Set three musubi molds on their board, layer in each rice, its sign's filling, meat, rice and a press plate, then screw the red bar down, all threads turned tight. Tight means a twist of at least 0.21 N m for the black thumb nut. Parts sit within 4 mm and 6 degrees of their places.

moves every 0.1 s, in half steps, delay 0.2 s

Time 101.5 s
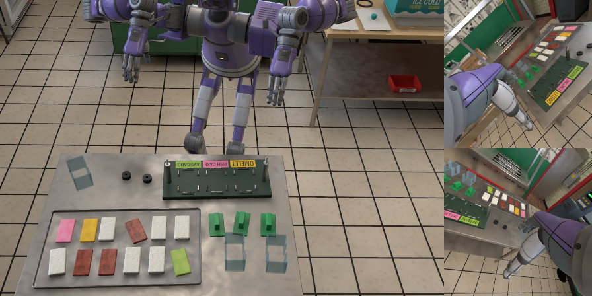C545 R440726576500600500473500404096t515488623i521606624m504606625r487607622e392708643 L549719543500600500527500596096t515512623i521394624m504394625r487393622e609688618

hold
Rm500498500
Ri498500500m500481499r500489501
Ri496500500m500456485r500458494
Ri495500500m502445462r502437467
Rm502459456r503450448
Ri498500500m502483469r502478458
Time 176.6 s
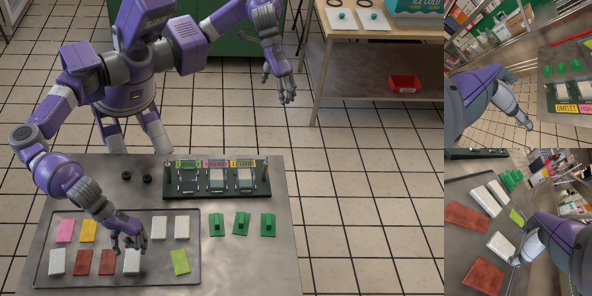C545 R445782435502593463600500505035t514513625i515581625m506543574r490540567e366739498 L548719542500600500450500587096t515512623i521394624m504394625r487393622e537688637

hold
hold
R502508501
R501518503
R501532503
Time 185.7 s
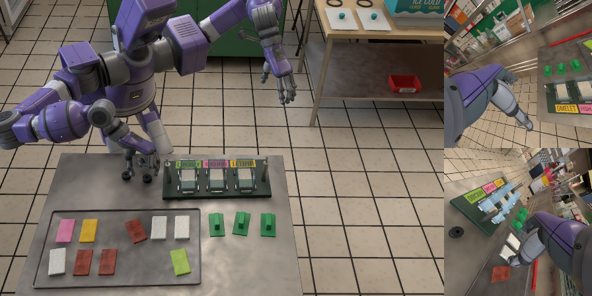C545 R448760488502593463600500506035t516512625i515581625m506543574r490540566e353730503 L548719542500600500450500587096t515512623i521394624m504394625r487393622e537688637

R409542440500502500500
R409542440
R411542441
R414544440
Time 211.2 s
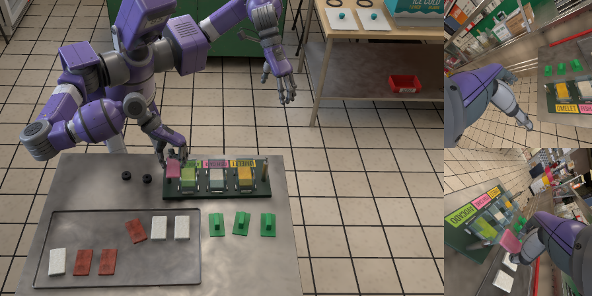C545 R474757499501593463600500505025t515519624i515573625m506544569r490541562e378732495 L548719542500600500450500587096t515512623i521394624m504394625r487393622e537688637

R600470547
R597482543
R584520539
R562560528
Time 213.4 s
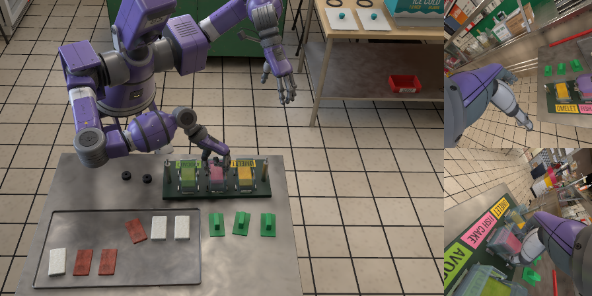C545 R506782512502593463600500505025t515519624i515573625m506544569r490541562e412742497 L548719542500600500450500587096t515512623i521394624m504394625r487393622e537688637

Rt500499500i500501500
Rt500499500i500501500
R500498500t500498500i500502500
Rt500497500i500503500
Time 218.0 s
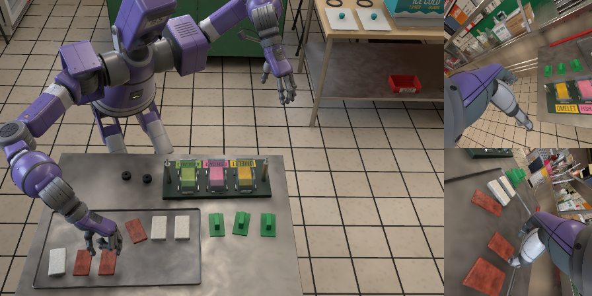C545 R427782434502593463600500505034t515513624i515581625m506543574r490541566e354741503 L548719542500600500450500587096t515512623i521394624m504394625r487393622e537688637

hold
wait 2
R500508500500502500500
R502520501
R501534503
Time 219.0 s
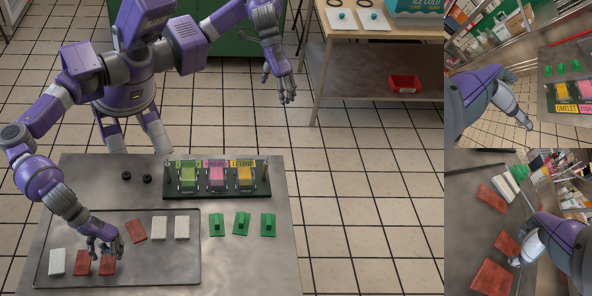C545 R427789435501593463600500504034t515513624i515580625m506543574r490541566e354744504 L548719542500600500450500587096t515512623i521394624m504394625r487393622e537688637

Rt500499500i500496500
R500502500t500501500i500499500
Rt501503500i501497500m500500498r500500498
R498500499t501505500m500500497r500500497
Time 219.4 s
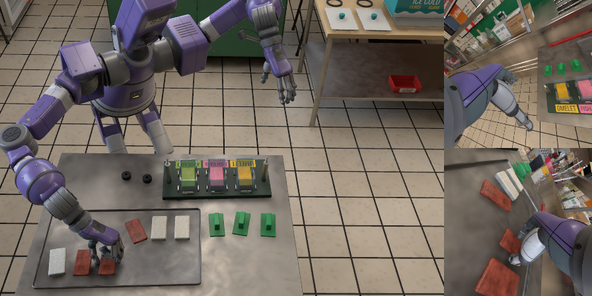C545 R428793435501593464600500504028t515516624i515575625m506543574r490541566e355745504 L548719542500600500450500587096t515512623i521394624m504394625r487393622e537688637

Ri500497500m500500497
Ri500496500m500500497r500500497
hold
Ri500495499
R500498500
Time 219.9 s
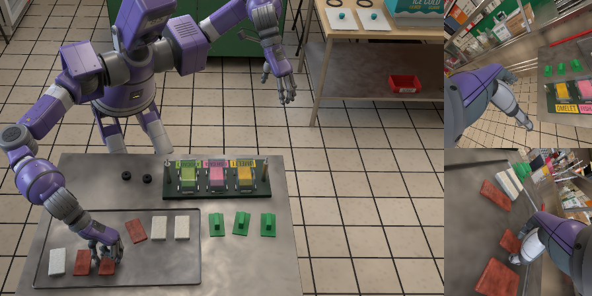C545 R427792435501593464600500504026t515518624i515575626m506543570r490541562e355745504 L548719542500600500450500587096t515512623i521394624m504394625r487393622e537688637

R500496500
R502486501t500504500
R507478508
R527468527
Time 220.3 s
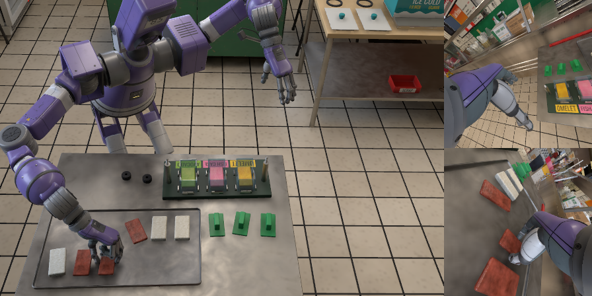C545 R427792435501593464600500504026t515518625i515573625m506543569r490541562e355745504 L548719542500600500450500587096t515512623i521394624m504394625r487393622e537688637

R549464546
R567464564e502482496
R575472574
R579472579
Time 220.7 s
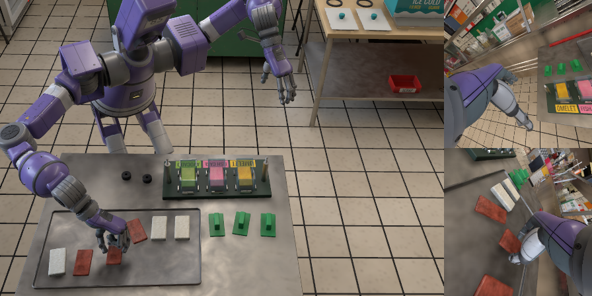C545 R434785441501593464600500504025t515519625i515573625m506543569r490541562e354743503 L548719542500600500450500587096t515512623i521394624m504394625r487393622e537688637

R581474580
R581474580
R581474580t499505499i501496500
R581472580e550490480
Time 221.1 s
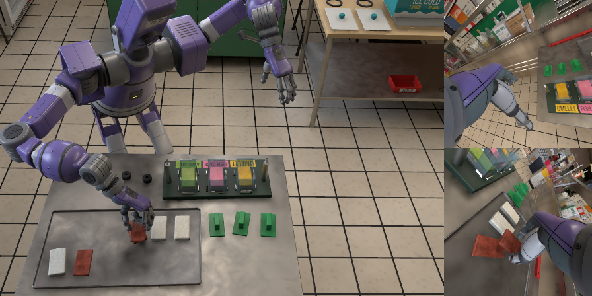C545 R450780457501593463600500503025t515519625i515573625m506543569r490541562e358741501 L548719542500600500450500587096t515512623i521394624m504394625r487393622e537688637

R580472577e557486479
R580474577500498500500
R581474580
R579472579
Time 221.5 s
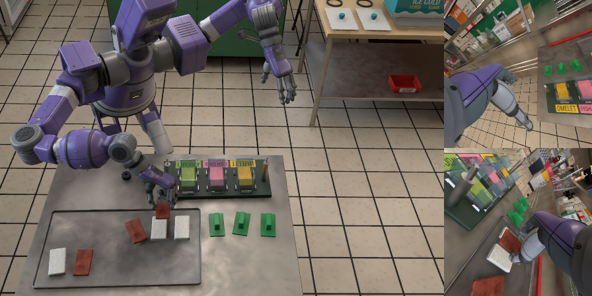C545 R467774474501593463600500504024t514520624i515573625m506543569r490541562e368739497 L548719542500600500450500587096t515512623i521394624m504394625r487393622e537688637

R580474577
R580474577e590484493
R579472579e590478497
R579472579e594476504
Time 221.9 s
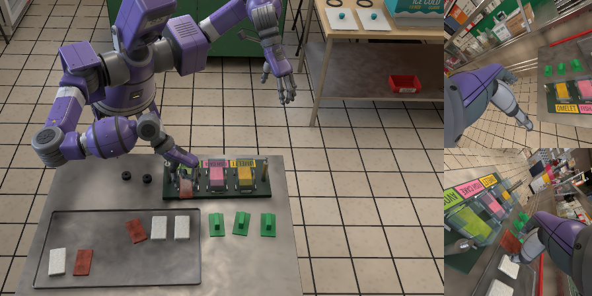C545 R484769490501593463600500504024t514520624i515573625m506543569r490541562e385738494 L548719542500600500450500587096t515512623i521394624m504394625r487393622e537688637

R578478578e595482511
R569498567e584492514
R556522554
R532532531
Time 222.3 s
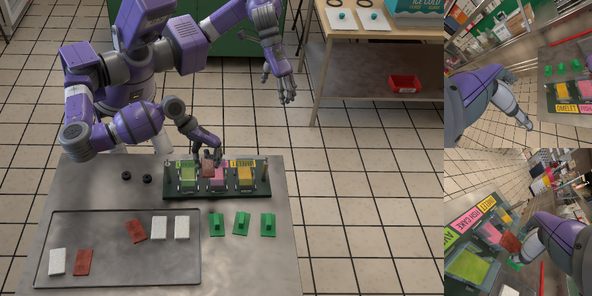C545 R500764506501593463600500504023t514520624i515573625m506543569r490541562e405734495 L548719542500600500450500587096t515512623i521394624m504394625r487393622e537688637

R512530512t501503499
R501520503
hold
hold
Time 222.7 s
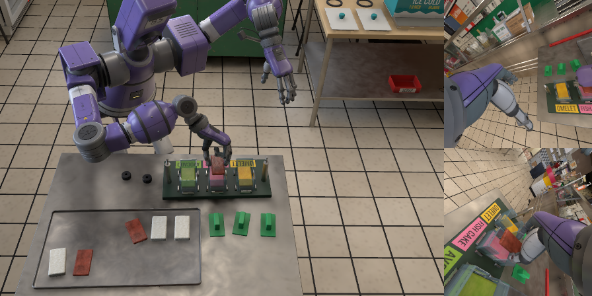C545 R506770512501593463600501504023t515520624i515573625m506543569r490541562e414736497 L548719542500600500450500587096t515512623i521394624m504394625r487393622e537688637

hold
hold
R497512501
R496526503501498498500
R496540503
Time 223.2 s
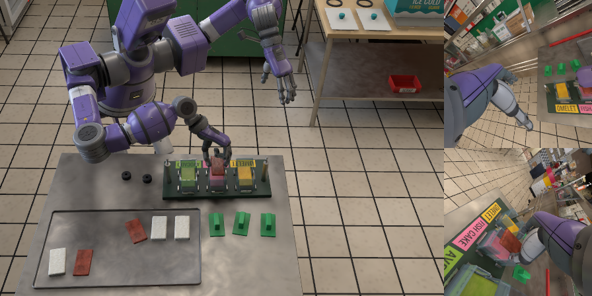C545 R506770512501593463600500504024t515520624i515573625m506543569r490541562e414736497 L548719542500600500450500587096t515512623i521394624m504394625r487393622e537689637

R498548499
R498546499
R500532500i500497500
R500518500t500501500i500499500
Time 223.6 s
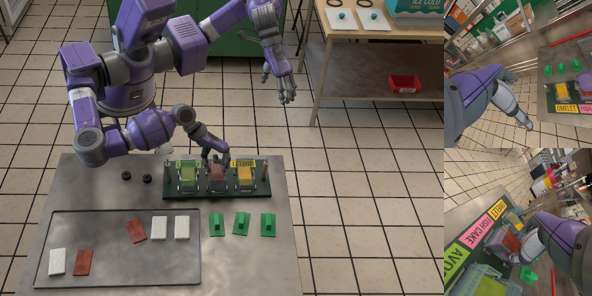C545 R505779512502593464600500505024t515520624i515573625m506543569r490541562e412741497 L548719542500600500450500587096t515512623i521394624m504394625r487393622e537689637

Rt500499500i500501500
Rt500498500i500501500
Rt500498500i500502500
Rt500497500i500503500
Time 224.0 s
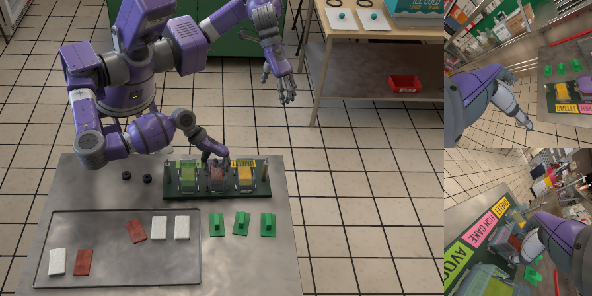C545 R505782512502593464600500505025t515519624i515574626m506543569r490541562e412744497 L548719542500600500450500587096t515512623i521394624m504394625r487393622e537689637

Rt500495500i500506500m500500501r500500501
Rm500500503r500500502
Rm500500504r500500503
Rr500500503
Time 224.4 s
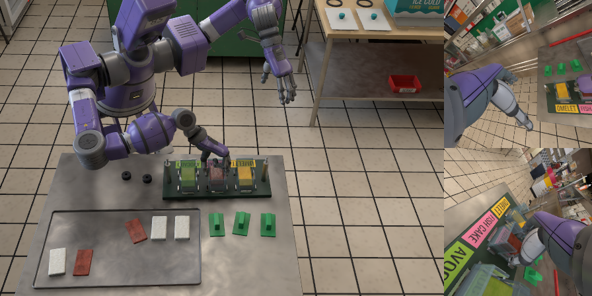C545 R505782512502593464600500505031t515515624i515579626m506543570r490541562e412744497 L548719542500600500450500587096t515512623i521394624m504394625r487393622e537689637

Rm500500502
hold
R500498500
hold
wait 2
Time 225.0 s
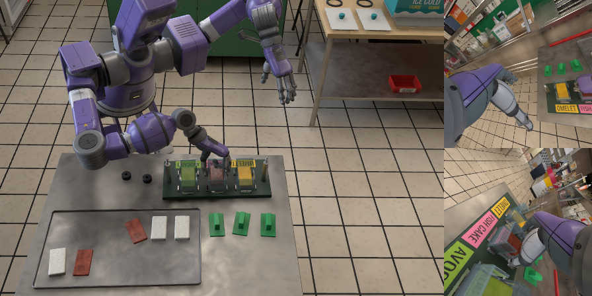C545 R505782512502593464600500505034t515513624i515581626m506543574r490541565e412744497 L548719542500600500450500587096t515512623i521394624m504394625r487393622e537689637

R500488500
R500474500
R500448500e505464498
R498426499e502450496
R484412488500496500500
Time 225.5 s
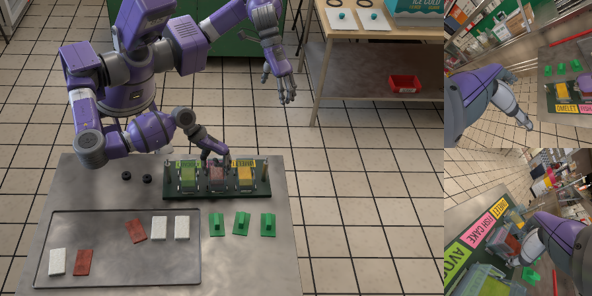C545 R505779512502593464600499505034t515513624i515581626m506543574r490541565e412743497 L548719542500600500450500587096t515512623i521394624m504394625r487393622e537689637

R465418472499494502500
R442450454500490500500
R425486439500486500500
R417516433500484500500
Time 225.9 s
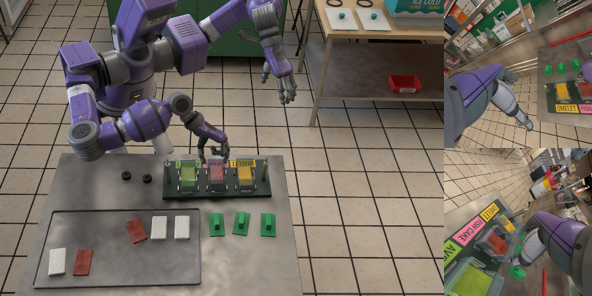C545 R502763509503593463600500508034t515513624i515581626m506543574r490541565e409733496 L548719542500600500450500587096t515512623i521394624m504394625r487393622e537688637

R415526432500484500500
R417530433500482500500e397518505
R417530433500484500500
R417530433502484501500
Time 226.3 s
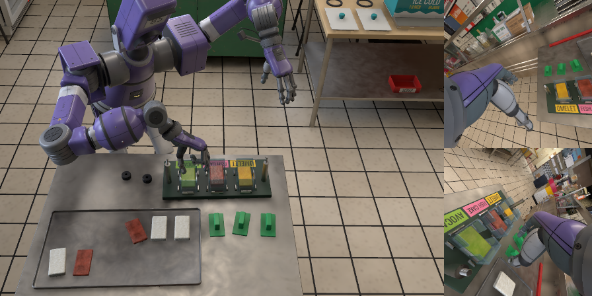C545 R486764496507593464598499518034t515513624i515581626m506543574r490541565e388736494 L548719542500600500450500587096t515512623i521394624m504394625r487393622e537688637

R415532432501484503500
R417530433499484502500
R417530433500484500500
R417530433500484500500
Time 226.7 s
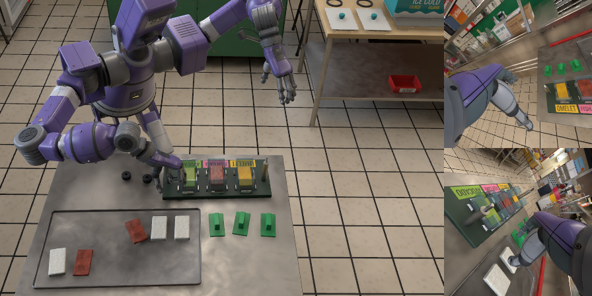C545 R469770482511593465595499530034t515513624i515581626m506543574r490541565e370739497 L548719542500600500450500587096t515512623i521394624m504394625r487393622e537688637

R417532433499484502500e455504520
R431534442499484502500e468502515
R441538451500488500500
R463536471500492500500
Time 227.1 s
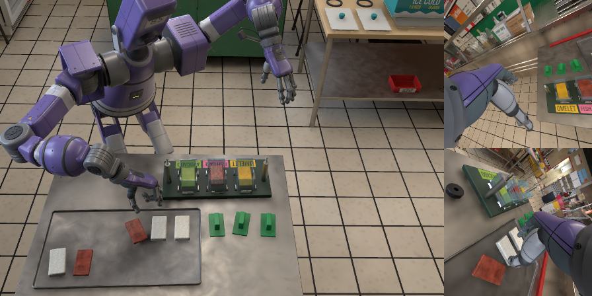C545 R452776469515593467592499540034t515513624i515581626m506543574r490541565e358742502 L548719542500600500450500587096t515512623i521394624m504394625r487393622e537688637

R484530488
R497516496
R500508500
hold
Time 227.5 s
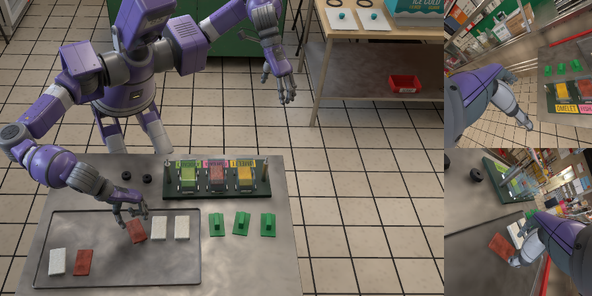C545 R444783462518593468589499546034t515513624i515581626m506543574r490541565e355744503 L548719542500600500450500587096t515512623i521394624m504394625r487393622e537688637

hold
hold
R500506500
R499518502
R499532502
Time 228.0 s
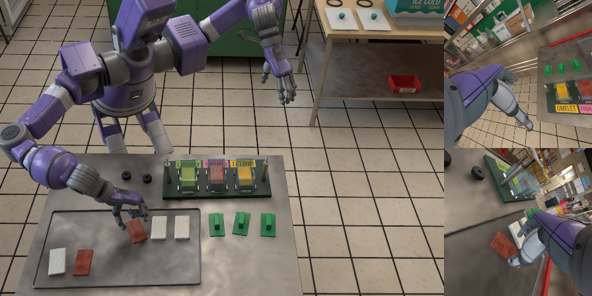C545 R444784462517593468589500546034t515513624i515581626m506543574r490541565e355744504 L548719542500600500450500587096t515512623i521394624m504394625r487393622e537688637

R501538503t500503501i500497500
R502536501t500505501i500495500
R500524500t500505500
R500514500t500504500i500494500
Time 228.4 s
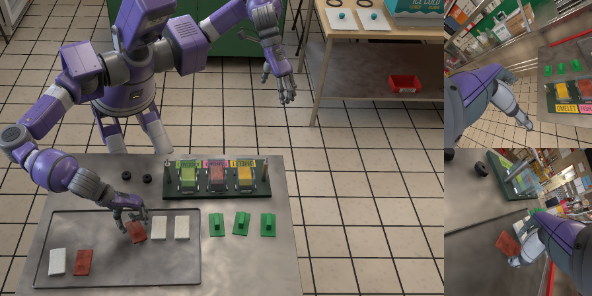C545 R444790462517593468589500546033t515513624i515580626m506543574r490541565e354746504 L548719542500600500450500587096t515512623i521394624m504394625r487393622e537688637

Rt500500499i500494500
R500502500t501503499i500495499m500500499
R498500499m500500498r500500498
Rt501506500m500500497r500500497
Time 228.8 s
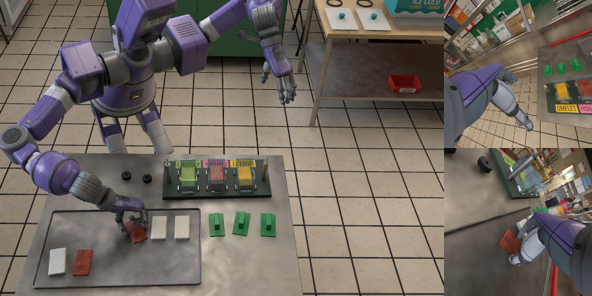C545 R444792462517593468589499546028t514517624i515575626m506543574r490541565e354747504 L548719542500600500450500587096t515512623i521394624m504394625r487393622e537688637

Rm500500497
Rt500504500r500500498
Ri501496500m500500498
hold
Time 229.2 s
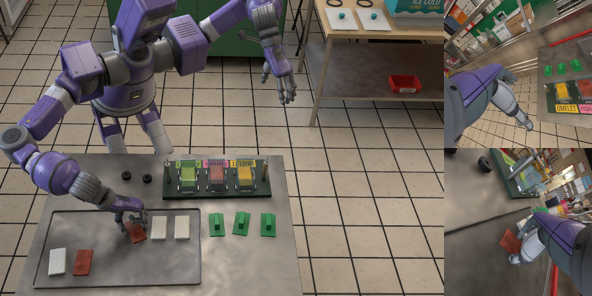C545 R444792462517593468589500546026t515518624i515574625m506543571r490541563e354747504 L548719542500600500450500587096t515512623i521394624m504394625r487393622e537688637

R500498500
R500494500
R500486500
R502474501
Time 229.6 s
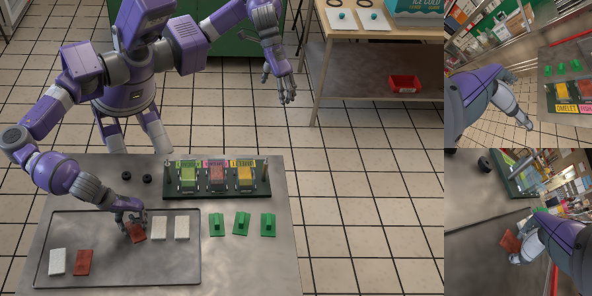C545 R444792462517593468589500546026t515518624i515574625m506543569r490541562e354747504 L548719542500600500450500587096t515512623i521394624m504394625r487393622e537688637

R504450502500502500500t500505500
R507426508
R519412525500506500500e501462494
R533410543500510500500e506462492
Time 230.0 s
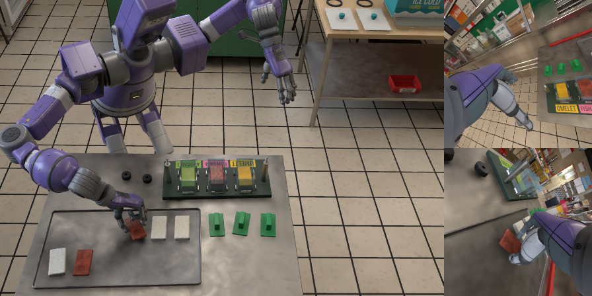C545 R444787462517593468589500546025t515518624i515573626m506543569r490541562e354745504 L548719542500600500450500587096t515512623i521394624m504394625r487393622e537688637

R548424561500516500500
R558444573500518500500
R565456581500520500500
R566460584500520500500
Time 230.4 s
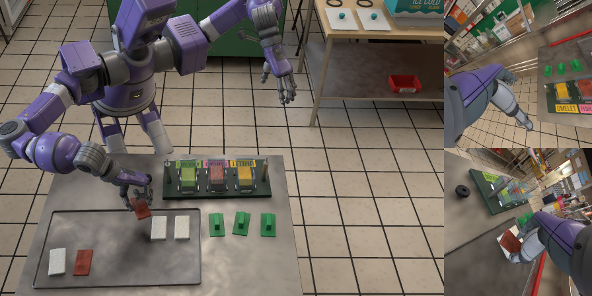C545 R450769470515593466592500539024t515519625i515574626m506543569r490541562e356739502 L548719542500600500450500587096t515512623i521394624m504394625r487393622e537688637

R568462584501520498500
R568462584503520499500e568474475
R566462584503520499500e576466477
R566468584500520500500
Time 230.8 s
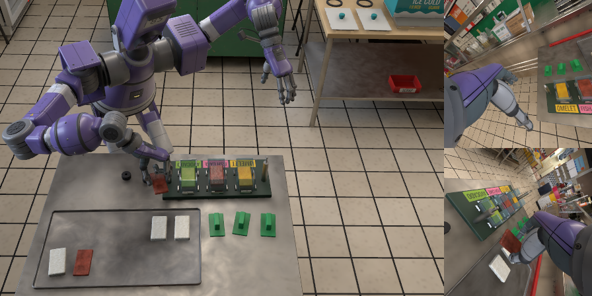C545 R463761487510593464597500526024t515520625i515574626m506543569r490541562e365735498 L548719542500600500450500587096t515512623i521394624m504394625r487393622e537688637

R565490581500520500500
R558522573500518500500
R538554550501512498500
R518574527501506498500
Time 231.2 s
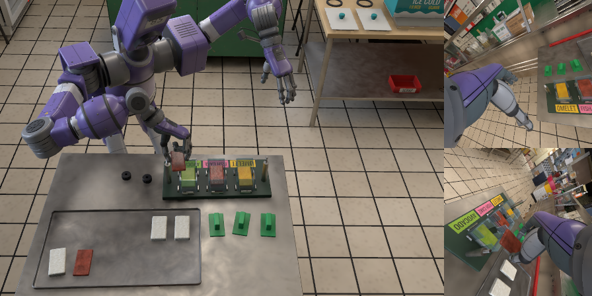C545 R477755504504593463599500512024t515520625i515574626m506543569r490541562e383729494 L548719542500600500450500587096t515512623i521394624m504394625r487393622e537688637

R505564507
R501544503
R500520500
hold
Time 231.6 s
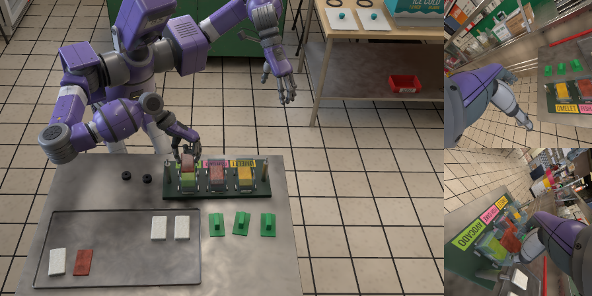C545 R482767511503593463600499506024t515520625i515574626m506543569r490541562e390735494 L548719542500600500450500587096t515512623i521394624m504394625r487393622e537688637

hold
R500500500
hold
hold
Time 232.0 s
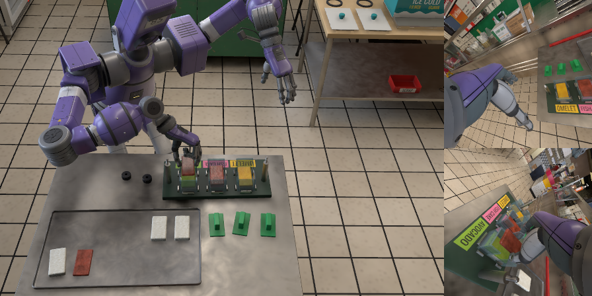C545 R482770511503593463600499506024t515520625i515574626m506543569r490541562e390737494 L548719542500600500450500587096t515512623i521394624m504394625r487393622e537688637

R500512500501502503500
R499526497e502506501
R499542497e495516502
R498548499e492524503
R499546502
